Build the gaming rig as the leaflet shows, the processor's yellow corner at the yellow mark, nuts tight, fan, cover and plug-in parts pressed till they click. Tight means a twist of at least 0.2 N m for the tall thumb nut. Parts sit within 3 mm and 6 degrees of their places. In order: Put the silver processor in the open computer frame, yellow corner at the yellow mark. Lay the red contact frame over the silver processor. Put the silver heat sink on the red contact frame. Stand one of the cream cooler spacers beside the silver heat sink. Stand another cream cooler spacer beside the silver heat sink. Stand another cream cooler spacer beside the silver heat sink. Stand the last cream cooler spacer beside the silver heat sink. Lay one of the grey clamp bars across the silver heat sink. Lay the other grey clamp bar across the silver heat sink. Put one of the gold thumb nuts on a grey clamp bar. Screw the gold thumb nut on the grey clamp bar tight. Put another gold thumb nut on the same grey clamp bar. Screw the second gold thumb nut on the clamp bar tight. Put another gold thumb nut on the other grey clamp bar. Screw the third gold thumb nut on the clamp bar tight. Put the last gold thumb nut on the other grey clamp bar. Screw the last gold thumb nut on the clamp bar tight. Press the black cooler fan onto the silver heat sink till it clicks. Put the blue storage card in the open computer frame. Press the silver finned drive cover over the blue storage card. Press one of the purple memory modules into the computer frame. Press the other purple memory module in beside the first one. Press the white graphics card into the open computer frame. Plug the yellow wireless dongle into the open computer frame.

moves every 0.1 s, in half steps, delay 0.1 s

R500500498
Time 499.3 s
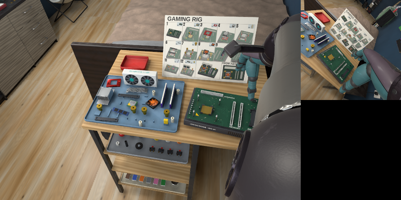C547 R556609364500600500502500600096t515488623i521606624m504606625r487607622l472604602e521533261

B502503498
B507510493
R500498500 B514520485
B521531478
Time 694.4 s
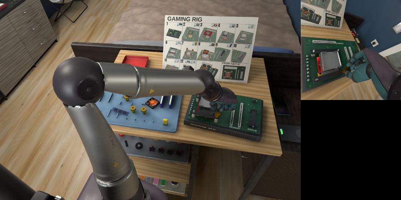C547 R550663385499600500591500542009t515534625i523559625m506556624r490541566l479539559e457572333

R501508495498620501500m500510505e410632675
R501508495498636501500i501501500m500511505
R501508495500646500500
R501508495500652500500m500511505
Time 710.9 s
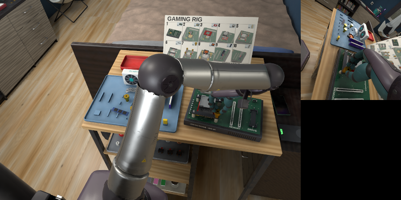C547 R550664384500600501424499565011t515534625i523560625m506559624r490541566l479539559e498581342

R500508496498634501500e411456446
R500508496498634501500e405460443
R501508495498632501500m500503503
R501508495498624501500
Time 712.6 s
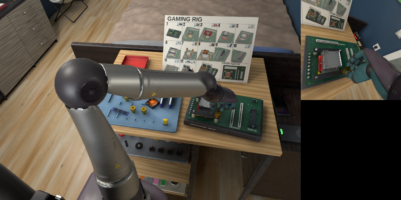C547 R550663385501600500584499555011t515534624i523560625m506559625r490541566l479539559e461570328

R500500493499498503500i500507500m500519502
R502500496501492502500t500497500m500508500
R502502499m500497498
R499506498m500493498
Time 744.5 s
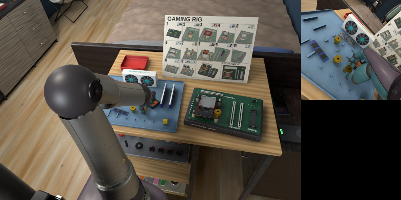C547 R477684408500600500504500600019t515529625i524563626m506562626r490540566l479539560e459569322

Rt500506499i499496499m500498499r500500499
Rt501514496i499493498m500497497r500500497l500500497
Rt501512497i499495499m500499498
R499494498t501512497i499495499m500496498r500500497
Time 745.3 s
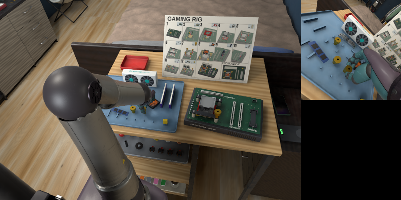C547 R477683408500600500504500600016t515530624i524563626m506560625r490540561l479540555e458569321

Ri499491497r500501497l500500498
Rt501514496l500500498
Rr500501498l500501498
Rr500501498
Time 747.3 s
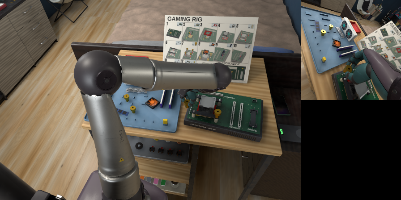C547 R524661394498600500455499589015t515531624i524562626m506559625r490543556l478542551e467573337

R528508488
hold
hold
Rt501516495i498489496m500495498
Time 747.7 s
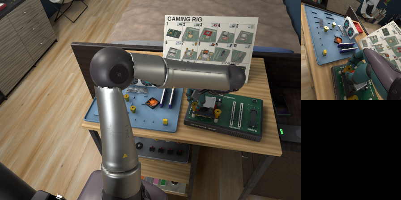C547 R529663392496600500450499586015t515531624i524562626m506559625r490543556l478542551e472576344

hold
hold
R500502500498500501500
R500506500497500502500
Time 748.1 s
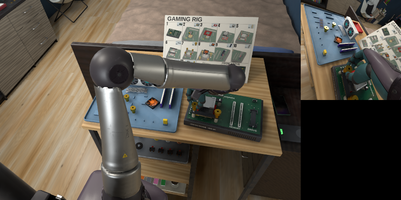C547 R529663393496600499450499587015t514531624i524562625m506560625r490543556l478542551e472576344

R500508500
R500506500
R501504497
R501506497
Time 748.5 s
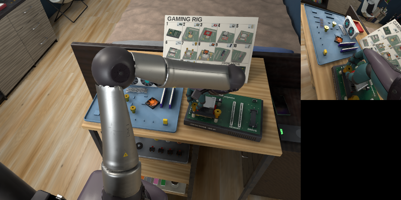C547 R529664393495600498450500587015t514531624i524562625m506560625r490543556l478542551e473577346

R501510497
R499512498
R499510498
hold
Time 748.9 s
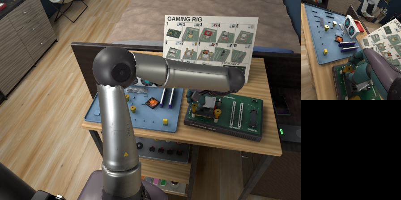C547 R529666393495600498450500587015t514531624i524562625m506560625r490543556l478542551e473577347

Rt503516495i498489496
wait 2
R501502497500540500500
R502502496500582500500e449474447
R501502495500614500500
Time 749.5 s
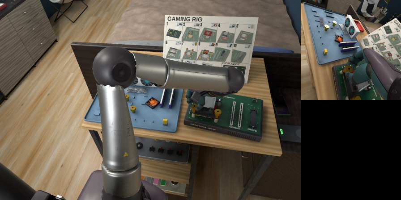C547 R529666393495600498453500588015t515531624i524562625m506559625r490543556l478542551e473577346

R500502496503618501500e429468410
R500502496503586501500
R500502496502548499500
R501502497
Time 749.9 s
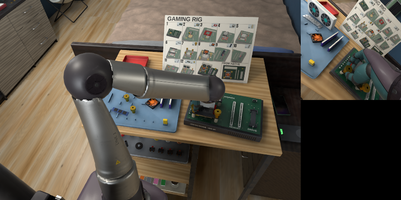C547 R529666392495600502513499599015t514530624i524562625m506559625r490543556l478542551e462572333

hold
hold
R501498497t503514496i498491497m500496499
R499494498500494500500t501505499i499497499m500499500
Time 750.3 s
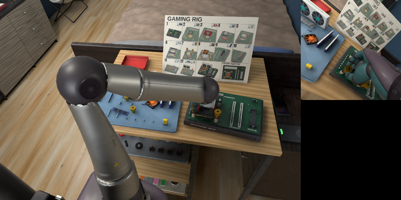C547 R529666392496600502520499598015t514530624i524562625m506560625r490543556l478542551e461571331

R497484499500464496500t500499500i500501500m500501500
R495474499499430491500t500497500i500503500m500503500
R495472499499404491500t500496500i500504500m500504500e540514546
R498478497499392494500e548524571
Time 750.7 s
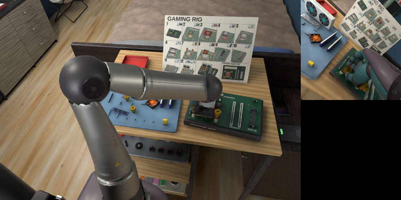C547 R529664393498600501504499600019t514528624i524564625m506562625r490543556l478542551e463571331

R501488497499388498500m500505500r500498503l500500502e559534588
R502494499500390500500i500501500r500498506l501498505e564538585
R502498499501420502500i500501500r500498506l501497505
R501500497502456503500r500500503l501498505
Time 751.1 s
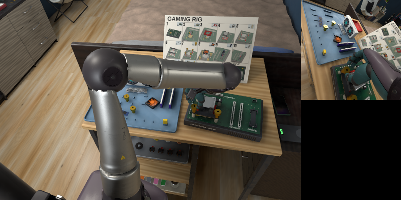C547 R529661392501600499445501583026t514526624i524567625m506567625r490541559l478542553e471576343

Rt501500500r500500502l500500502
Rr500500502l500500502
Rl500500502
Rr500500502
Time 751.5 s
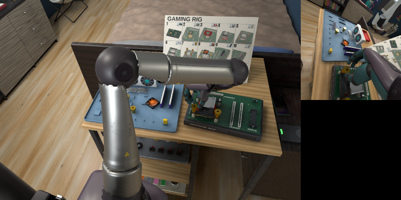C547 R529661392500600500429500571027t515526624i524568625m506568625r490540563l478540558e475578347

R500498500500486500500t500504500i500495500m501495500r500500502
R500498500499462498500
R500500500499438498500t500504500i500495500m500495500
R502500499500426500500t500504500i500495500m500496500
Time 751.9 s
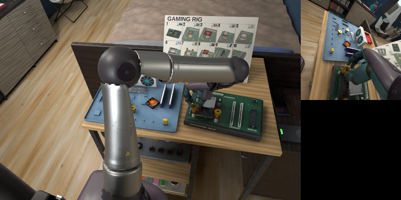C547 R529661393500600500422500562020t515529624i524564625m507563625r490540566l478540559e476578348

R501500497500420500500e531530540
R501498497500420500500t500503500
R499504498500434500500t500505499i499497499m500496499
R499514498498460501500t500501500i499500500m500499500
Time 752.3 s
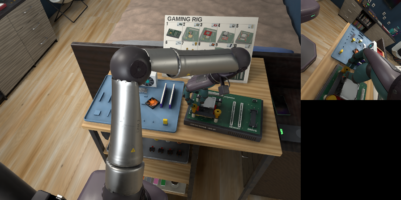C547 R529661393501600500402501521012t515533624i524559625m507560625r490540566l478540559e481583354

R501520497498510501500t500505499i499497499m500497499
R499514498500568500500t500499501i500501501m500502501
R501508497500618500500m500502501
R501506497500644500500i501502501m500503502
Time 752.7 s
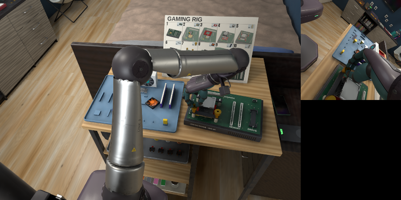C547 R529663393500600500405500530007t515536624i523558625m507557624r490540566l478540559e482583355

R501506497500654500500i501503501m500504502e428448413
R501506497500654500500t500497500i501504500
R500506496500646500500i501504501
R500506496503628501500i501505501m500505503e435462390
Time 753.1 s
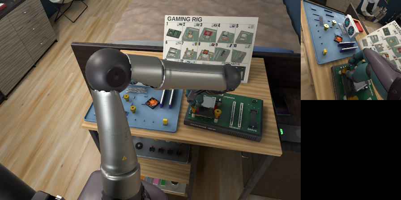C547 R529663393500600499460501592008t515535624i524559625m506558624r490540566l478540559e471575341

R500506496503612501500t500498501i500501500
R500506496501600502500i499499500m500505503
R500508496500592500500t500501500m500506503e454494448
R501510497500588500500
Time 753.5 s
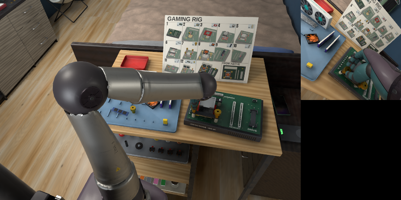C547 R528663392500600500523500597012t515532625i524561626m506559624r490540566l478540559e462569324

R499508498500586500500m500506504e398526541
R499508498500592500500e373548575
R498508497500602500500e357574599
R498508497500612500500t501501500e354598615
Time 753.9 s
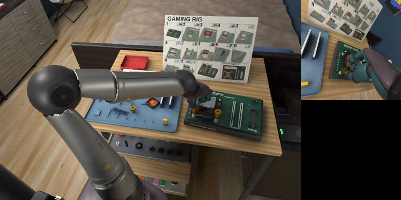C547 R529663393500600500567500574011t515533624i523560626m506558624r490540566l478540559e448572326

R499508498499618503500m500507504e373614622
R499510498499622503500m500507504e397630626
R501510497499630503500e426650639
R501510497500640500500
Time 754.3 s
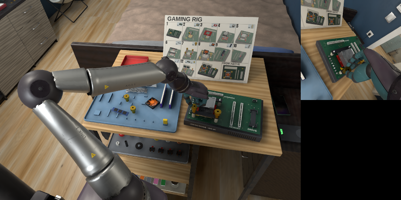C547 R528663393500600500599500516011t515534624i523560626m506561625r490540566l478540559e426589345

R502510496500648500500
R502512496500654500500m500505503
R502512496501656502500
R501512497499656503500m500504503e616580605
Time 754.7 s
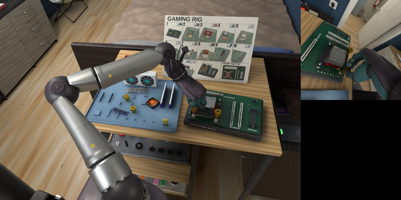C547 R528663393501600500578499438011t515534624i523560626m506561625r490540566l478540559e422615369

R501510497499628503500e609556579
R499510498499580503500m501505503
R499510498502536503500
hold
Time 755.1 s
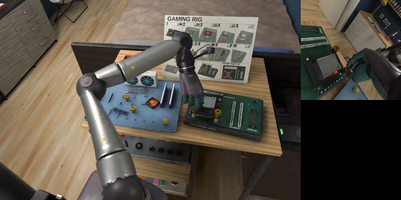C547 R529663393501600498523498403011t515534624i523560626m506560625r490540566l478540559e439625383

hold
hold
Rm500506504
hold
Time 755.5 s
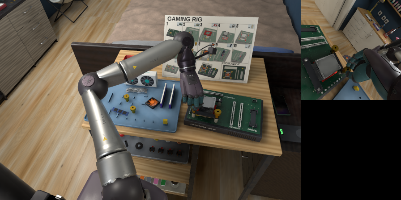C547 R529663393500600499521499402011t515534624i523560626m507559625r490540566l478540559e441625384

R500502500
R499494498502492499500m500507504
R499494498502452499500
R500496496502404499500
R500496496503368501500m500505501e390440415
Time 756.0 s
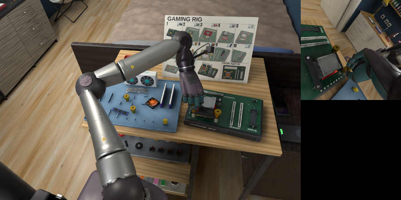C547 R528662393500600499534499406012t515534624i523560626m506562628r490540566l478540559e439624383

R500498496502352499500m500503500
R501498497502348499500m500498498
R500498496502348496500m500495497e458366357
R500500496502358496500
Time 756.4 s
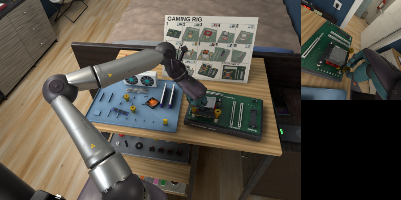C547 R528662393498600500593501462013t515534624i523560626m506564627r490540566l478540559e423611367

R500500496502370496500m500497499
R501500497501382497500e595350344
R502500496502390499500e631364345
R502500496502396499500e647392357
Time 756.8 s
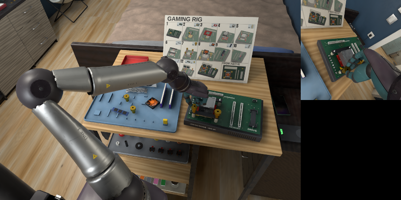C547 R528662393499600499593501536011t515534624i523560626m506560626r490540566l478540559e428586342

R502500496502404499500e643420378
R501502497502420499500e625450405
R501502497502434499500e609468424
R502500496503442501500
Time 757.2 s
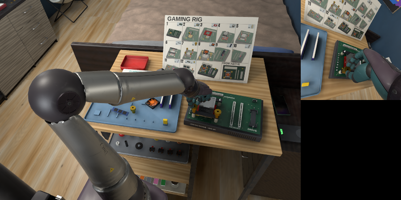C547 R528662392500600499562501579011t515534624i523560626m506560626r490540566l478540559e451570321

R502496496502444499500
R503496498500444500500
R500496500500432500500
R500498500500416500500
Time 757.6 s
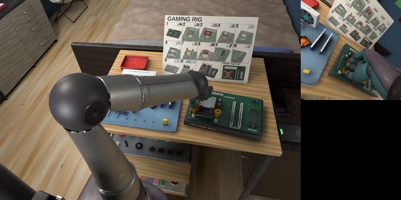C547 R529662392500600499533501594011t515534624i523560626m506560626r490540566l478540559e464568314

R500498500503402501500
R502500499503384501500e540530623
R503500501501368502500
R503502501501354502500
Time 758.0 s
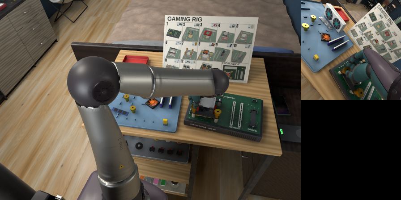C547 R528662392501600500476501597011t515534624i523560626m506560626r490540566l478540559e467570328

R503502498499348503500e580558615
R502502496499348503500
R500502496499352503500
R501508497499392503500
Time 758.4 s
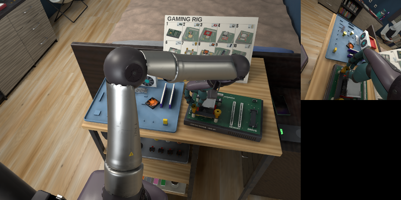C547 R529662393501600501410501545011t515534624i523560626m506560626r490540566l478540559e479579348

R501514497498444501500e529518520
R500516496498522501500
R500510496497586499500
R500508496497632499500
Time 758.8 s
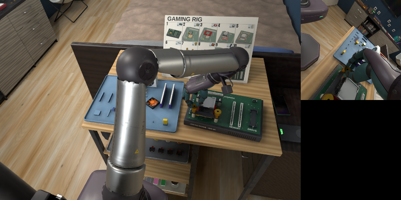C547 R529663393500600501402500520011t515534624i523560626m506559624r490540566l478540559e485582352

R502508496497650499500e436452422
R500508496498654501500m500502502e423450404
R500508496498654501500e421452389
R499508494501640502500t499500500e433460382
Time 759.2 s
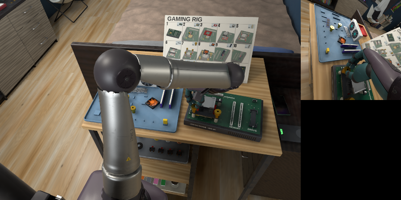C547 R529663393500600500448500586011t515534624i523560626m506558624r490540566l478540559e476575340

R499508494501622502500m500503503
R499508494500608500500m500504503
R499508494498592501500t501500500
R497508495498578501500
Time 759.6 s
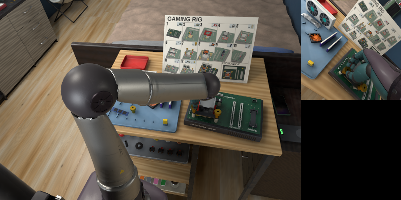C547 R529663393500600500516500599011t514534624i523560626m506559624r490540566l478540559e467569321

R498510497500568500500
R498510497500562500500
R496510498500562500500m500503503e487500489
R496510498498568501500e456504524
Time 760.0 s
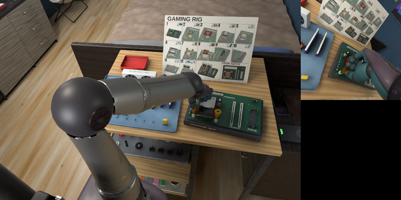C547 R529663393500600500553500585011t515534624i523560626m506559624r490540566l478540559e466568311

R496510498498576501500e415512561
R495508496498584501500m500505504e389524584
R495508496500596500500e381538601
R495510496500614500500m501506504e372560627
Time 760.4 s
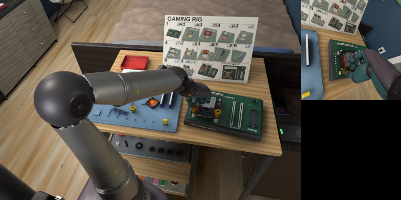C547 R529663393500600500584500555011t514533624i523560626m506559625r490540566l478540559e456569317

R498510497500634500500e375588656
R498510497498646501500e394614675
R499512498499652503500
R497512499501654502500
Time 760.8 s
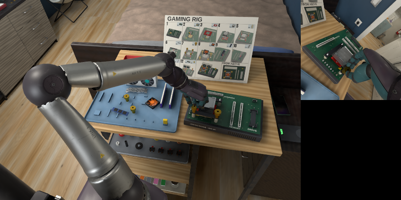C547 R529663393500600500599500483012t515533624i523560626m507560626r490540566l478540559e435581340

R500512500501654502500
R498512501501654502500
R498512501499640503500m500504502
R498512501499596503500
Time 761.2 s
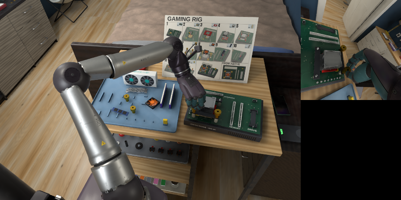C547 R529663393501600500549500413012t515533624i523560626m507560626r490540566l478540559e436600366

hold
Rm499504503
hold
hold
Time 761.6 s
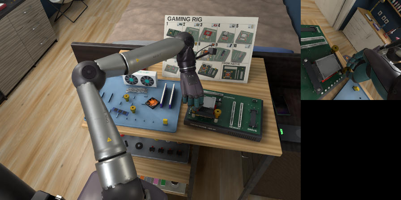C547 R529663393500600499521499402012t515534624i523560626m506560625r490540566l478540559e444607375

hold
R498502501
R498494501502492499500
R498492501502452499500m501504504
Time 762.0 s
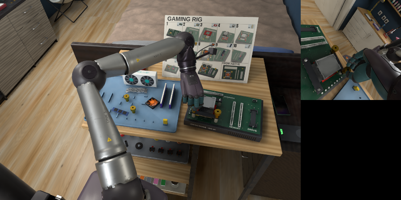C547 R529663393499600499521499402012t515534624i523560626m506560625r490540566l478540559e445607375

R499494498503404498500
R498496497503366498500m501503502
R499498494502352499500m501502500
R500498496501348497500
